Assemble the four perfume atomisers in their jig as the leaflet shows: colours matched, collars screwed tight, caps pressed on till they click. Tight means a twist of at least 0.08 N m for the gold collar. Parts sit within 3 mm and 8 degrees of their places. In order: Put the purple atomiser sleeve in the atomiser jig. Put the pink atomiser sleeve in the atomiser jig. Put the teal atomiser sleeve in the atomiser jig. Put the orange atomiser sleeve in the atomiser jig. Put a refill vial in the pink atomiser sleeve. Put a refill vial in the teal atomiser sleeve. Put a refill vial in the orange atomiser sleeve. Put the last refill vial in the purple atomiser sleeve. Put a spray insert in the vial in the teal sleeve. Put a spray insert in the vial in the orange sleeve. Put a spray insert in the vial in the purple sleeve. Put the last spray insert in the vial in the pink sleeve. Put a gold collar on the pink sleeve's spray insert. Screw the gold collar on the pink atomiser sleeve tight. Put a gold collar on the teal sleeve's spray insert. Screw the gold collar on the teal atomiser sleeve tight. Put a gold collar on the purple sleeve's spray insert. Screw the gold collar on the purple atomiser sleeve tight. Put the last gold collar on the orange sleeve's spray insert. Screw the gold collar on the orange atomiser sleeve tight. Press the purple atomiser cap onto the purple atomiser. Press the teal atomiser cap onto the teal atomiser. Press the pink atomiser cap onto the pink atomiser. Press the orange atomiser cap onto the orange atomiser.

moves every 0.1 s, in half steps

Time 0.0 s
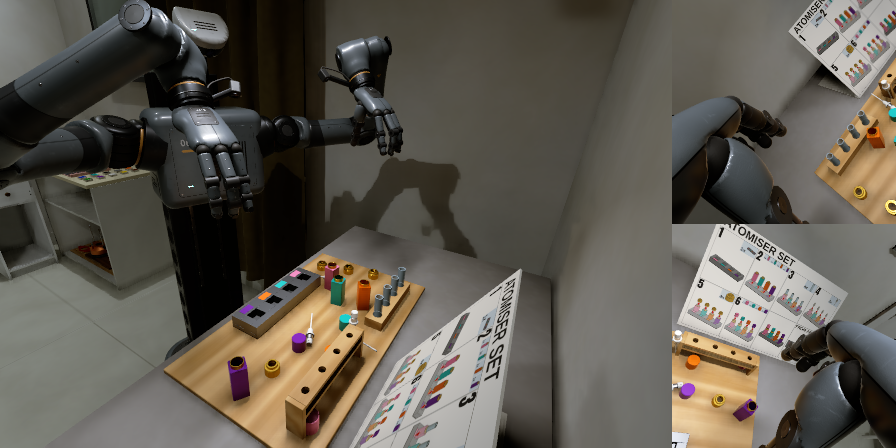C524 R458546372500600500561500421096t517487622i529606624m506607625r482607621e365535367 L521539452500600501438499579096t517513622i529394623m506393625r482393621e523541542

hold
R500496500 L500496500
R500486500e500486500 L500486500e500486500
R500472500e500470500 L500472500e500472500
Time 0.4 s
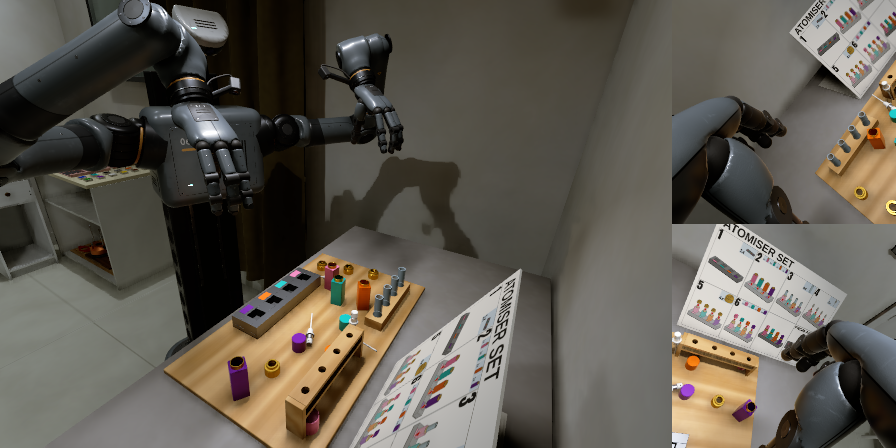C524 R458544372500600500561500421096t517487622i529606624m506607625r482607621e365534367 L521537452500600501438499579096t517513622i529394623m506393625r482393621e523539542

R498458501e500458500 L498458501e500460500
R498450501e500454500 L498450501e500452500
R500448500e503454500 L500448500e500448500
R500454500e503458500 L500454500e500454500
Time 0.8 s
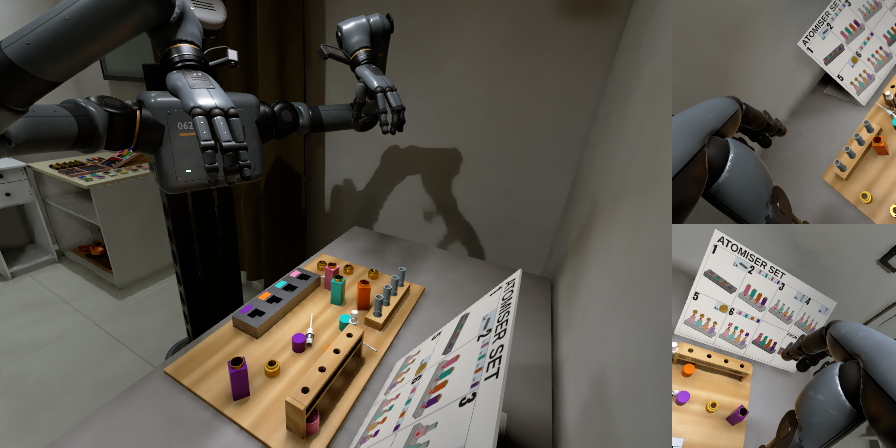C524 R458533372500600500561500421096t517487622i529606624m506607625r482607621e365524367 L521526452500600501438499579096t517513622i529394623m506393625r482393621e523529542

R500460500e500462500 L500460500e500460500
R500464500e500462500 L500464500e500464500
R500460500e500460500 L500460500e500460500
R498462501e500462500 L500462500e500462500
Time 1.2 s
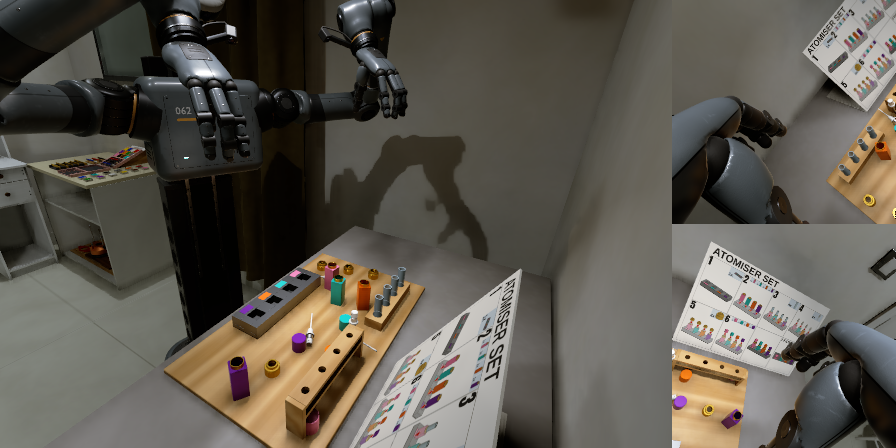C524 R458526372500600500561500421096t517487622i529606624m506607625r482607621e366515367 L521518452500600501438499579096t517513622i529394623m506393625r482393621e523520542

R500462500e497460500 L500462500e502462499
R500458500e500456500 L500458500e500458500
R500456500e500456500 L500456500e500456500
R500460500e498458501 L498460501e501458502
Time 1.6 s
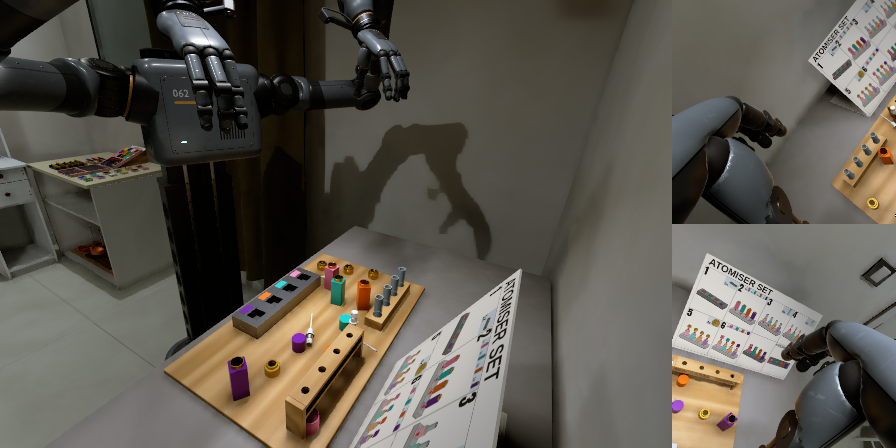C524 R458515372500600500561500421096t517487622i529606623m506607625r482607621e366506367 L521508452500600501438499579096t517513622i529394623m506393625r482393621e523511542

R500470500e496464501 L498470501e501468502
R500484500e497478500 L499482498e500482500
hold
hold
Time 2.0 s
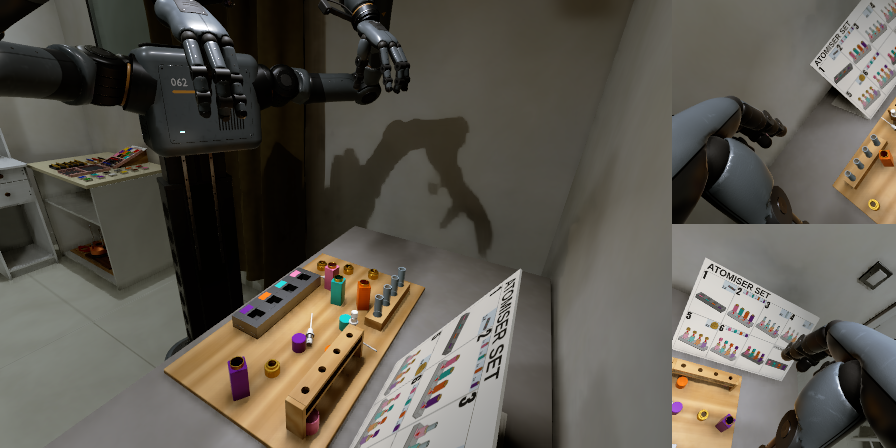C524 R458513372500600500561500421096t517487622i529606624m506607625r482607621e365501367 L521505452500600501439499579096t517513622i529394623m506393625r482393621e523507542

hold
hold
R498498501
B500500505
L500500500 B500500519
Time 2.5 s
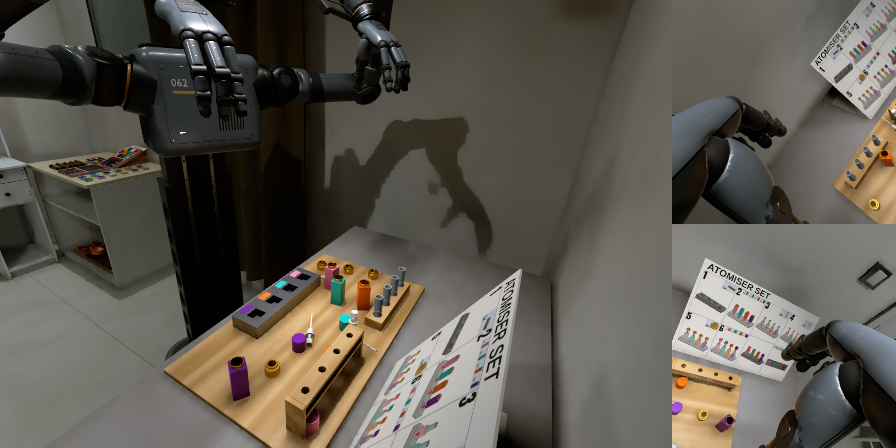C524 R458513372500600500562500421096t517487622i529606624m506607625r482607621e365501367 L521505452500600501438499579096t517513622i529394623m506393625r482393621e523507543

L501500502 B500500538
B500500553
R505498506 L503500508 B500500556
B500500549
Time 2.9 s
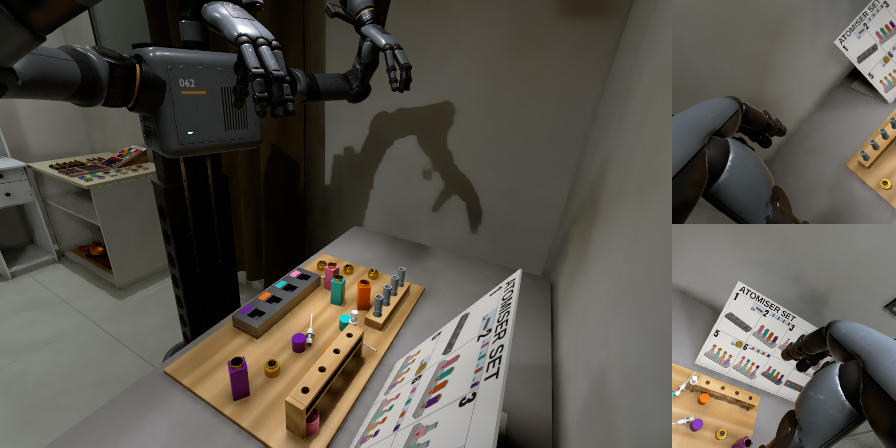C524 R474513381500600500572500431096t517487622i529606623m506607625r482607621e383501363 L525505469500600501428499569096t517513622i529394623m506393625r482393621e514507559

B500500533
B500500514
R493500492 L495498491
R496500493
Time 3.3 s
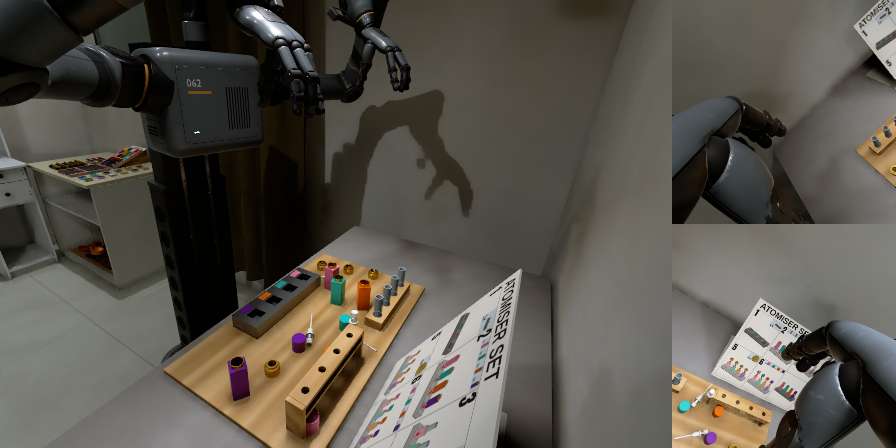C524 R481512386500600499576500435096t517487622i529606623m506607625r482607621e391501362 L526505477500600501424499565096t517513622i529394623m506393625r482393621e510507566

hold
L502500504
hold
hold
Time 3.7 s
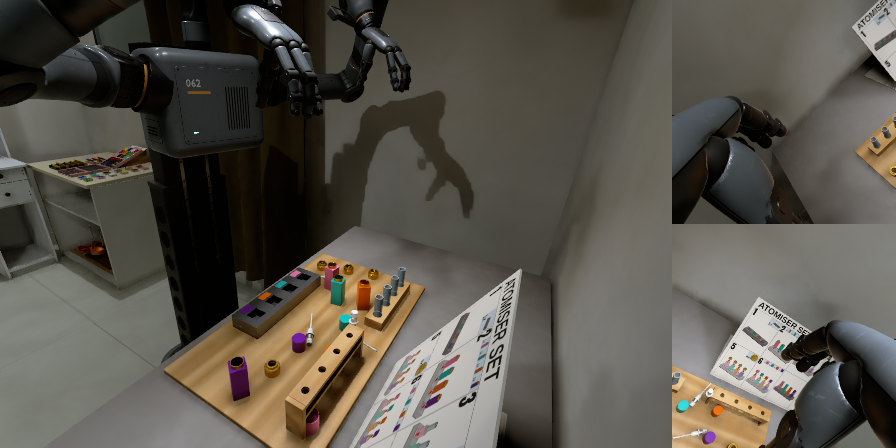C524 R481512386500600500576500435096t517487622i529606623m506607625r482607621e390501362 L526505477500600501424499565096t517513622i529394623m506393625r482393621e510507565

hold
hold
hold
hold
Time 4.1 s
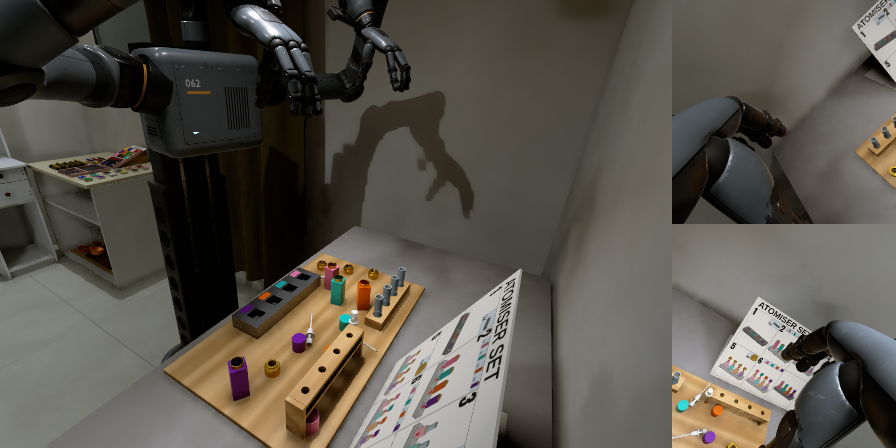C524 R480512386500600500576500435096t517487622i529606623m506607625r482607621e391501362 L526505476500600501424499565096t517513622i529394623m506393625r482393621e510507565

L498502501498500501500
L493504495498502505500
L485508490497504511500
L476512486493506517500
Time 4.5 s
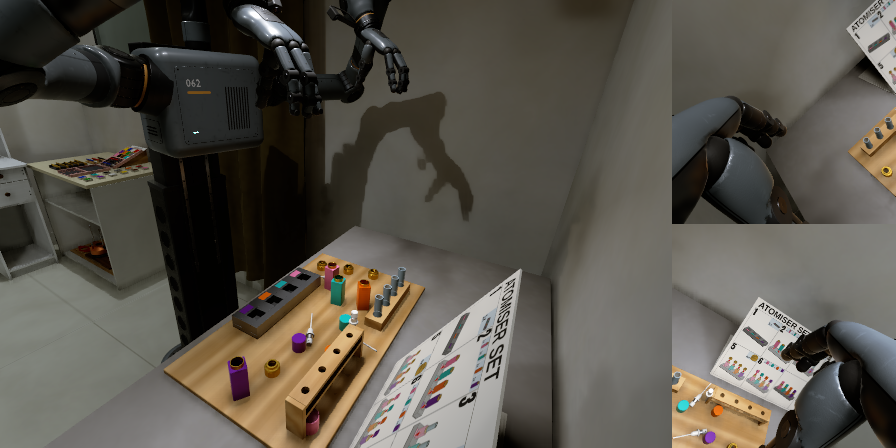C524 R480512386500600500576500435096t517487622i529606623m506607625r482607621e391501362 L525506476497600500425498566096t517513622i529394623m506393625r482393621e510508565

L469516480490508524500e501512497
L461516478488508529500e500514500
L453516476488508536500e503518496
L442514472485510544500e503526496
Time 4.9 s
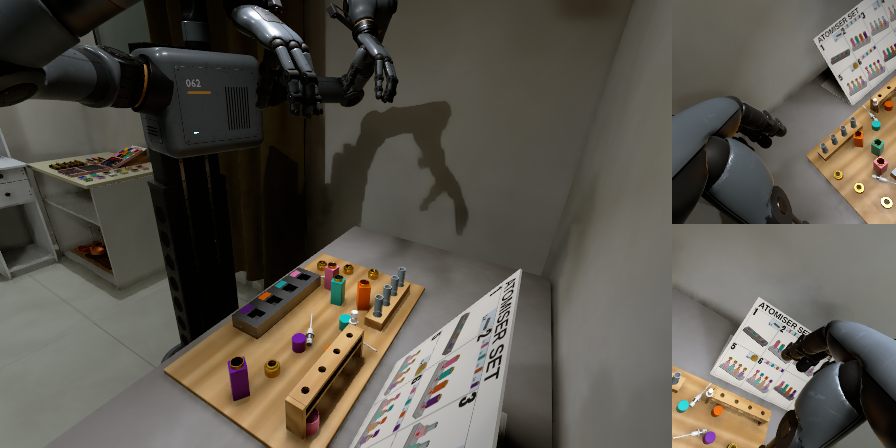C524 R480512386500600500576500435096t517487622i529606623m506607625r482607621e391501362 L515509471474596493431486571096t517513622i529394623m506393625r482393621e511511564

L436508471484510550500e504530491
L433500473483510557500e502534492
L429488475483510564500e501536493
L429476477483510573500e500540491
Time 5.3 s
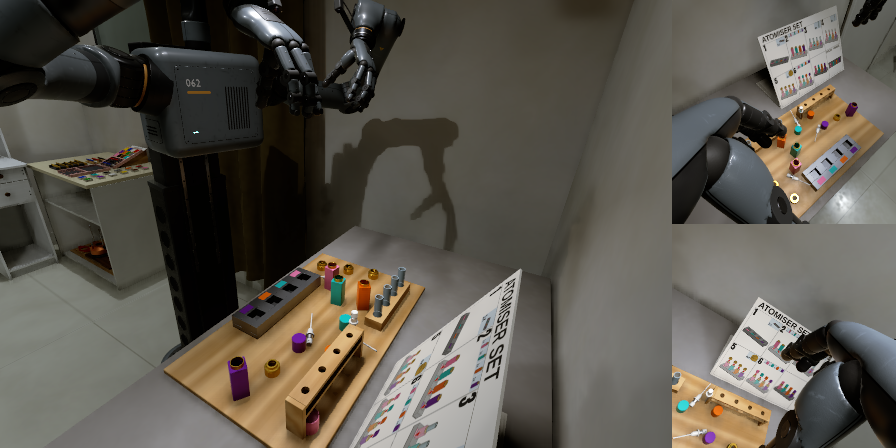C524 R480512386500600500576500435096t517487622i529606623m506607625r482607621e391501362 L501509465441580486443471577096t517513622i529394623m506393625r482393621e511518563

L433464482484510579500e499544489
L444450485488508586500e500546484
L458438489492508593500e498548483
L475428491495508600500e495548482
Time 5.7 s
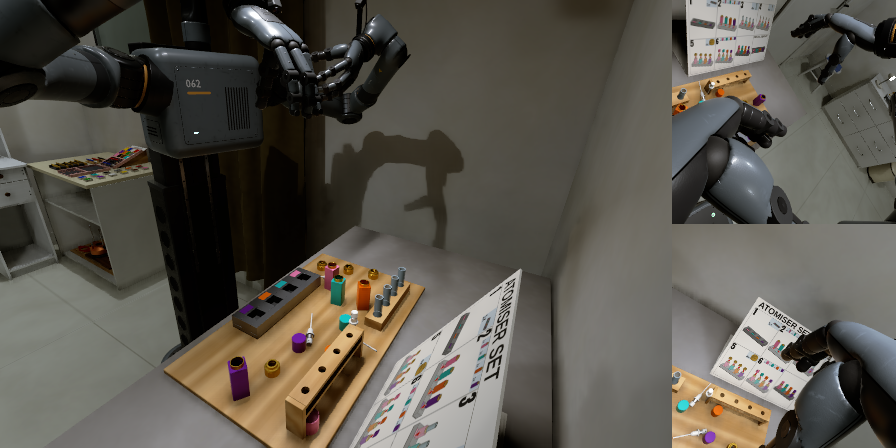C524 R480512386500600500576500435096t517487622i529606623m506607625r482607621e391501362 L485496461403521486478450584096t517513622i529394623m506393625r482393621e511527560

L499424494500510605500e491552484
L526424493505510609500e489552483
L553428489510510615500e484548488
L577438483521510618500e482540496
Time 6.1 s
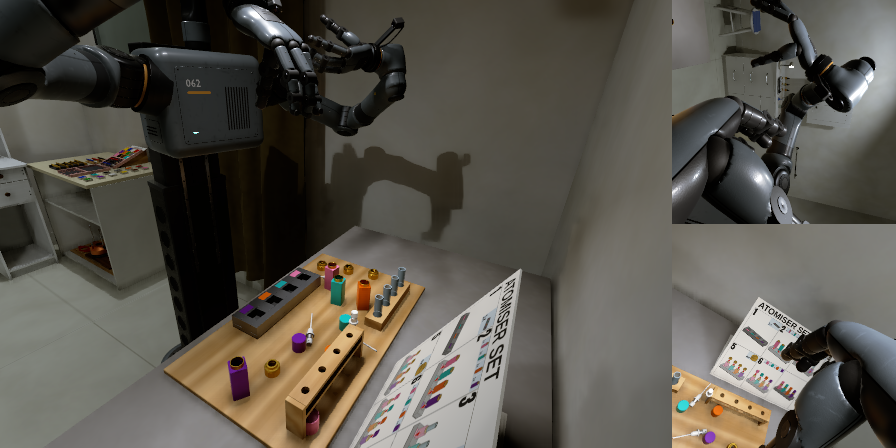C524 R480512386500600500576500435096t517487622i529606623m506607625r482607621e391501362 L491476459418443491527448581096t517513622i529394623m506393625r482393621e509537556

L598454472532508622500e480530504
L615476460544508626500e477518517
L624510451554512632500e476508527
L623552445561518638500e476502531
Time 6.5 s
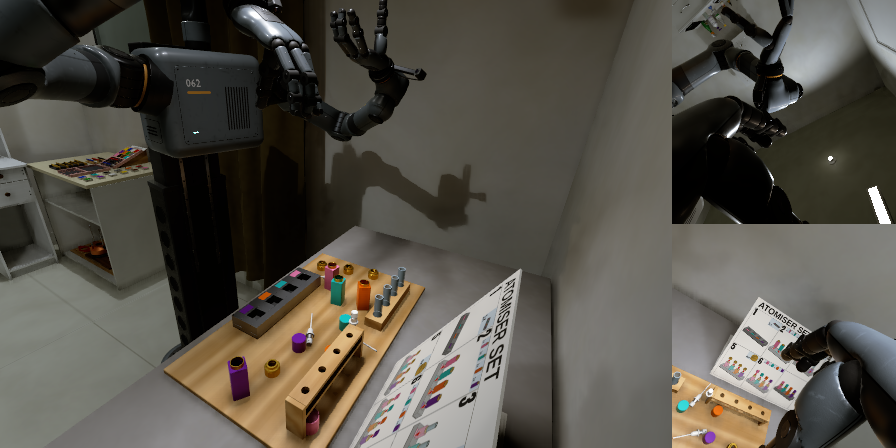C524 R480512386500600500576500435096t517487622i529606624m506607625r482607621e391501362 L518470450495406467572474564096t517513622i529394623m506393625r482393621e505541559

L607594442562524639500e474500532
L584634441564526643500e474496532
L555666445564526643500e477496529
L528682460561520633500e478500523
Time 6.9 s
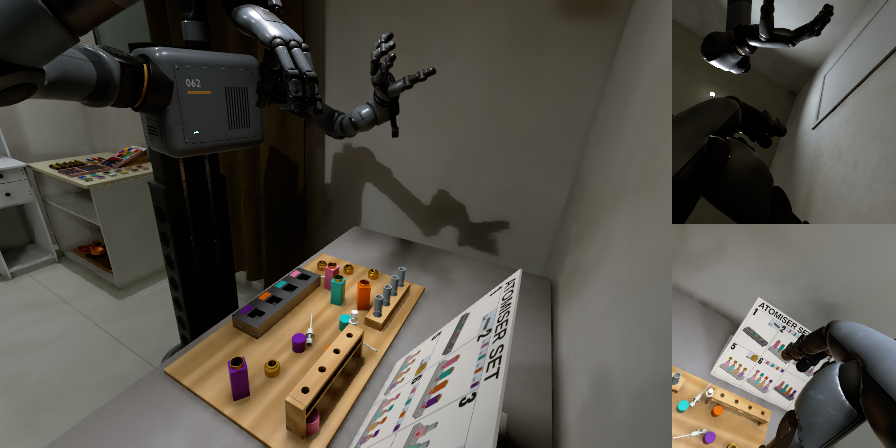C524 R480512386500600500576500435096t517487622i529606623m506607625r482607621e391501362 L538499436559466426581533549096t517513622i529394623m506393625r482393621e500541565

L513678477558510614500
L511664494554502591500e483512507
L514642508551500568500e488514500
L514624517548500551500e491522491
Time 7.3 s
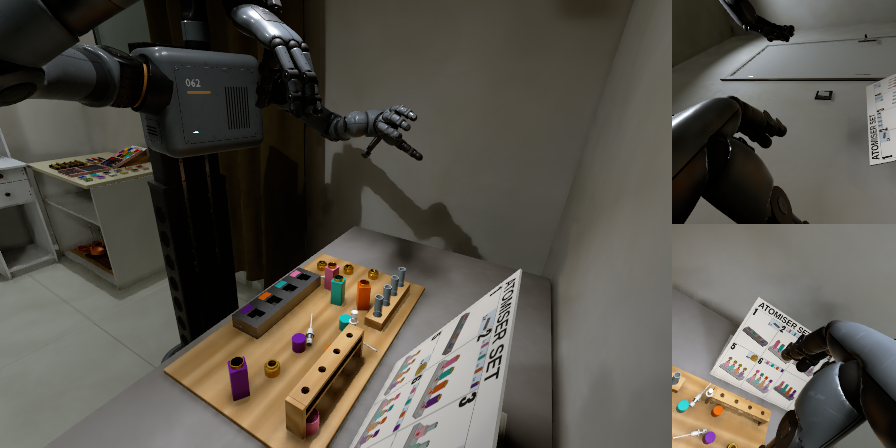C524 R480512386500600500576500435096t517487622i529606623m506607625r482607621e391501362 L541538434554541426548557567096t517513622i529394623m506393625r482393621e497543567

L507608521545502541500e492526486
L497600524542506536500e493528483
L485588526539510534500e494526485
L472576529534514534500e494522485
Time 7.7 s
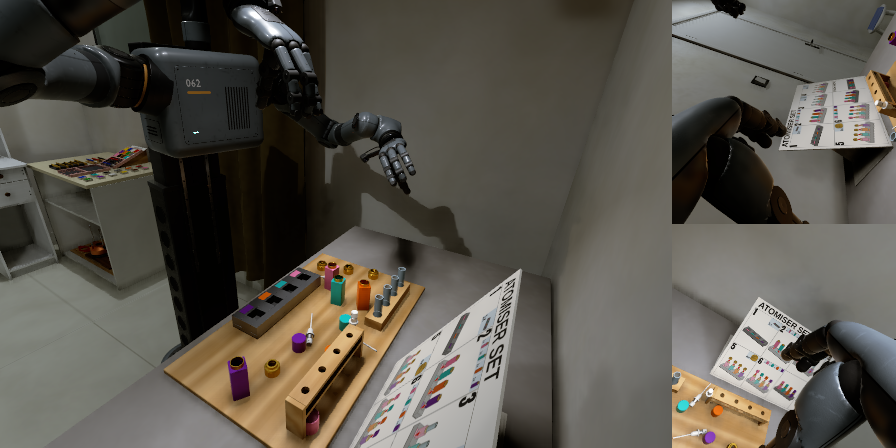C524 R480512386500600500576500435096t517487622i529606623m506607625r482607621e391501362 L539561439535574443538545581096t517513622i529394623m506393625r482393621e495550564

L466566530532516533500e494520485
L462554530527518529500e496518484
L459544529523520526500e497518486
L460536526521520525500e497516486
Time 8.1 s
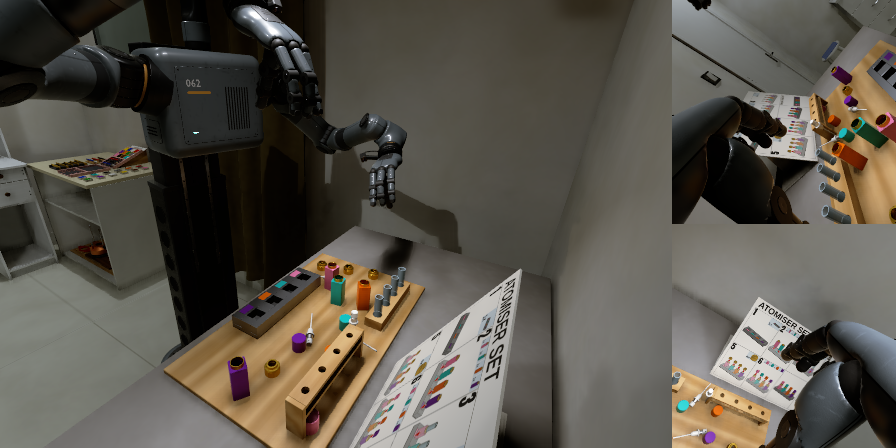C524 R480512386500600500576500435096t517487622i529606624m506607625r482607621e391501362 L530574447510590457540536584096t517513622i529394623m506393625r482393621e493554561

L463528525517520523500e497514486
L465520524513520520500e496512489
L469514522509518516500e497510490
L474510519508514514500e498508492
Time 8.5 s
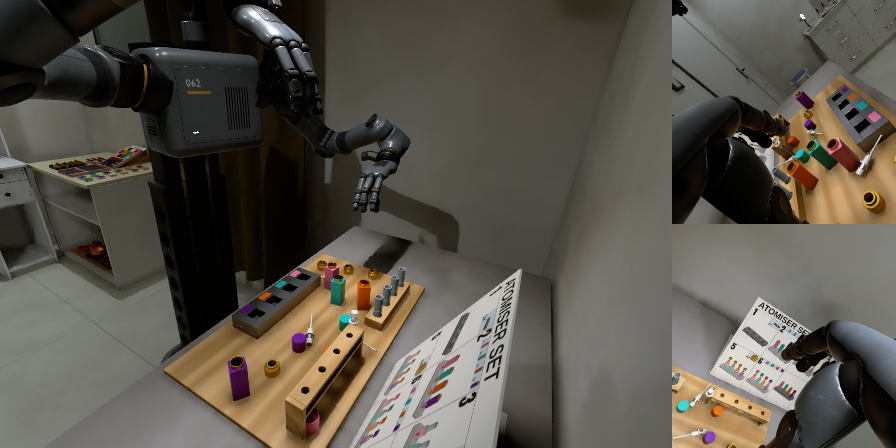C524 R480512386500600500576500435096t517487622i529606623m506607625r482607621e391501362 L522579453490594466547534581096t517513622i529394623m506393625r482393621e492557558

L478508514508512511500e498508492
L483504511505510509500e499506494
L489502508503506505500e498504496
L493502504502504504500
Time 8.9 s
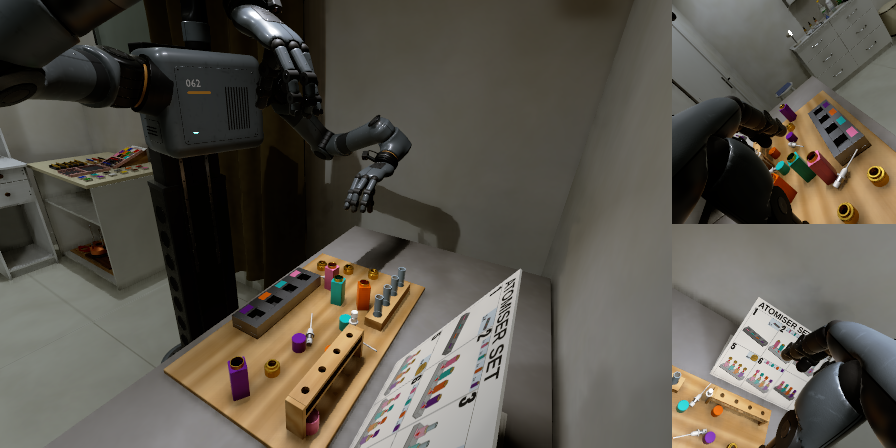C524 R480512386500600500576500435096t517487622i529606623m506607625r482607621e391501362 L518580456482594471551534579096t517513622i529394623m506393625r482393621e491558557

hold
hold
hold
hold
R500502504503500501500
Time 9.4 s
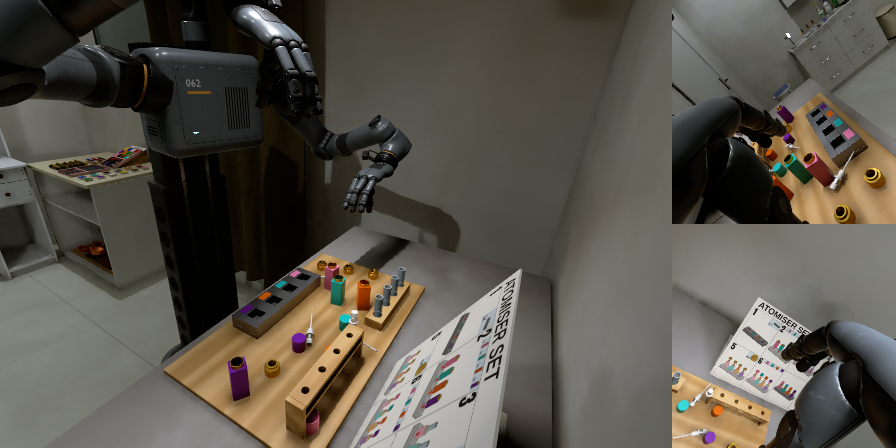C524 R480512386500600500576500435096t517487622i529606623m506607625r482607621e391501362 L517581456481594471551534579096t517513622i529394623m506393625r482393621e491558557

R501504511508498498500
R502506517514496497500
R502508524519496497500e493506499
R502508533523496497500
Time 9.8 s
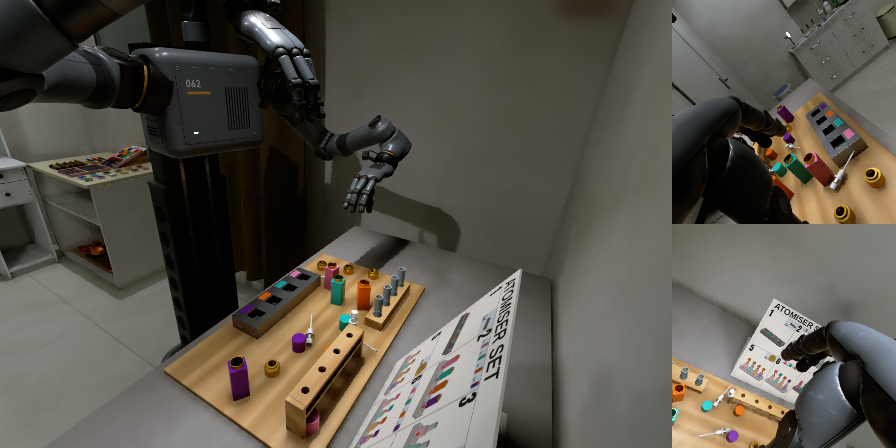C524 R481514390502600509578505437096t517487622i529606623m506607625r482607621e390502362 L518581456481594471551534579096t517513622i529394623m506393625r482393621e491559557

R503508539529496495500
R502506545536496494500e493520499
R500502550540496494500e488516500
R500496555547496495500e488520500
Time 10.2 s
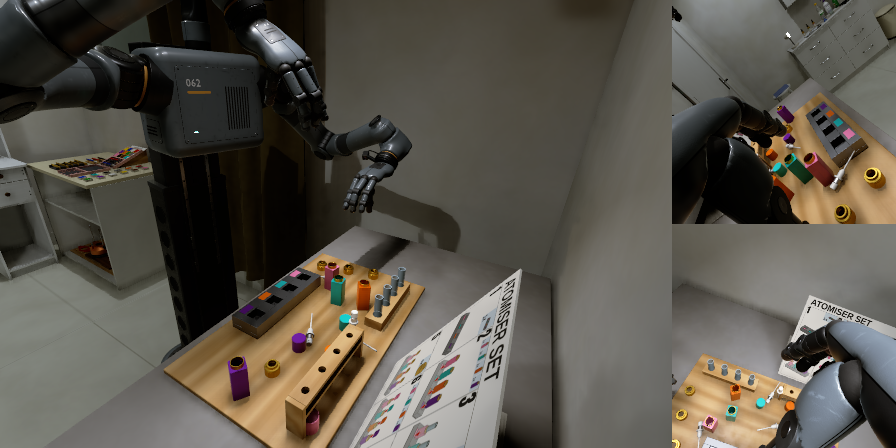C524 R482515402505592538580519443096t517487622i529606623m506607625r482607621e389506362 L518580456481594471551534579096t517513622i529394623m506393625r482393621e491558557

R499488557553498494500e488530500
R498476558561500494500e487532500
R496464555566502496500e485536501
R495452550573504497500e479534503
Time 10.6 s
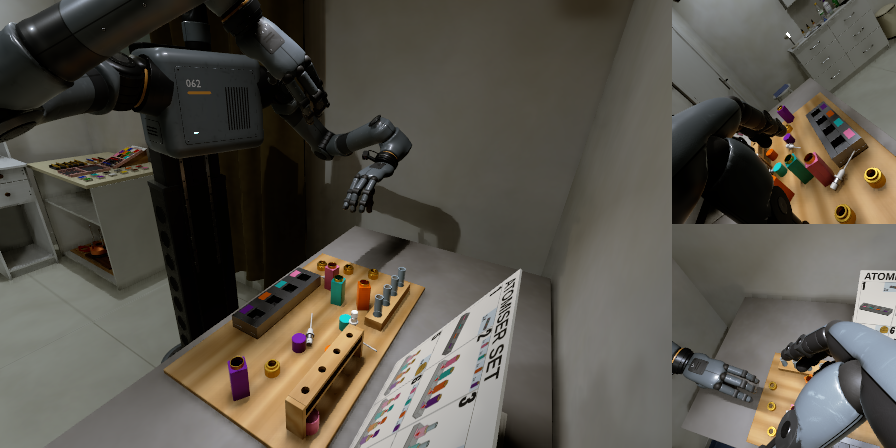C524 R482508416509565576581539456096t517487622i529606623m506607625r482607621e386513362 L518581456481594471551534579096t517513622i529394623m506393625r482393621e492558557

R492440541579506498500e480536504
R493426524582508501500e478538505
R497414506590512503500e479538507
R500406484597514507500e475542509
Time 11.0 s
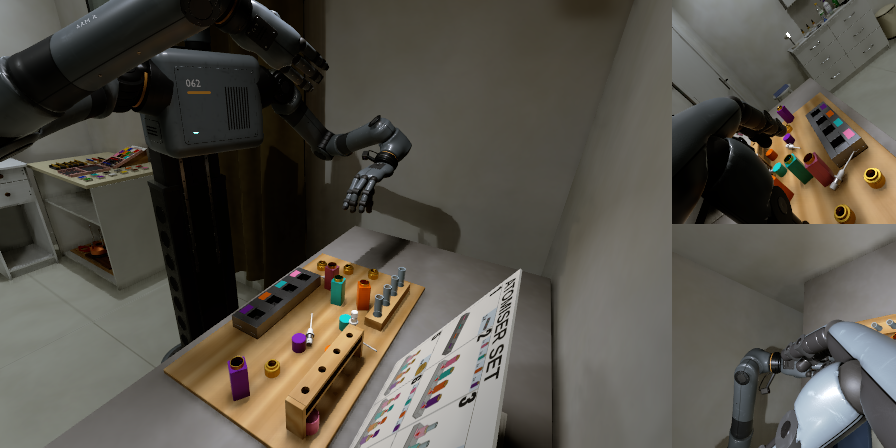C524 R481491422515515598579558479096t517487622i529606623m506607625r482607621e381520363 L517581456481594471551534579096t517513622i529394623m506393625r482393621e491558557

R507402455607516508500e473550513
R516406425613522507500e475554516
R527424399613528507500e477558520
R534450382607532508500e483560523
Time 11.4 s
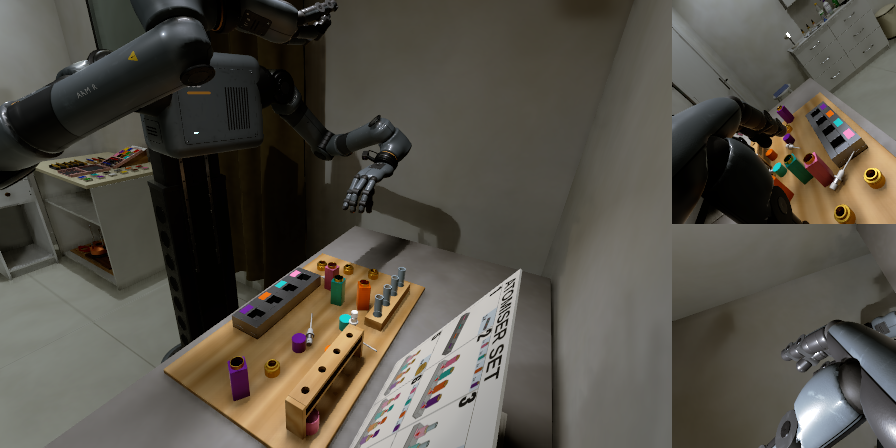C524 R486468403534435568576561521096t517487622i529606623m506607625r482607621e376531366 L517580456481594471551534579096t517513622i529394623m506393625r482393621e491558557

R537480366603534510500e485560526
R533514355601536514500e485562531
R527546349600536516500e484560534
R518580345602538520500e481558536
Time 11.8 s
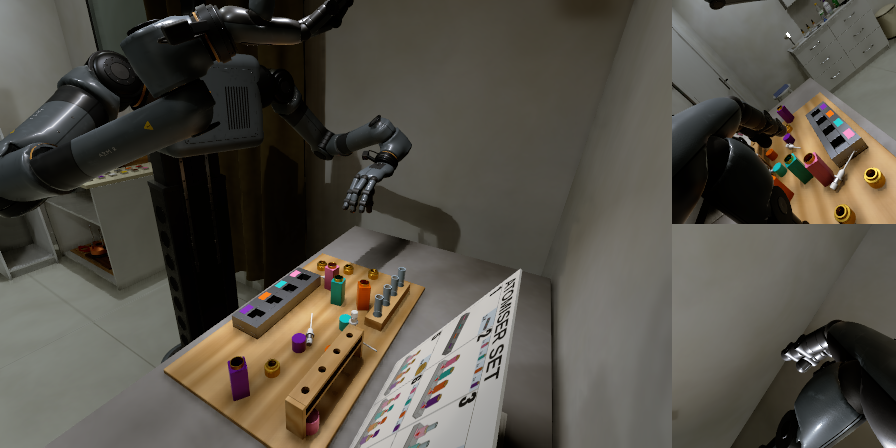C524 R493472368551414495579545541096t517487622i529606623m506607625r482607621e373543372 L518581456481594471551534579096t517513622i529394623m506393625r482393621e491558557

R506616349602538524500
R495650361601538527500e477556542
R483682377603538530500e477554546
R471706404602536533500e477550549
